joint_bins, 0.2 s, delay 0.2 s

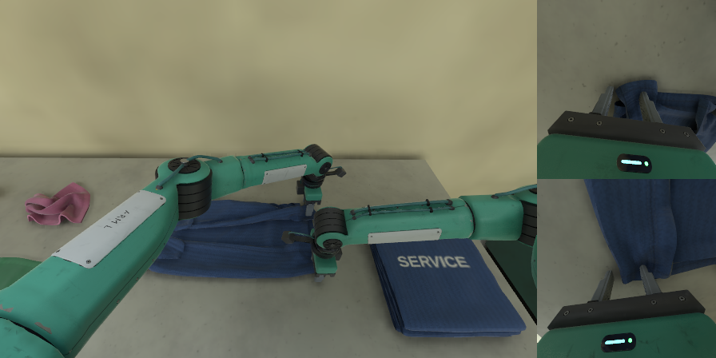R joints 71 39 -105 119 63 -74 -5, 424 -138 816, 1 0 -100, 100 1 1, 49. L joints 74 -10 -99 48 83 -75 -28, 642 -136 819, -1 0 -100, -100 -3 1, 49. Torso joints 684. Base. Head 0 46. Camera 135 -2 1476, 70 0 -72, 0 -100 0

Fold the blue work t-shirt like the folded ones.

128 128 128 128 128 128 128 100 128 128 128 128 128 128 128 99 128 128 128 128 128 128
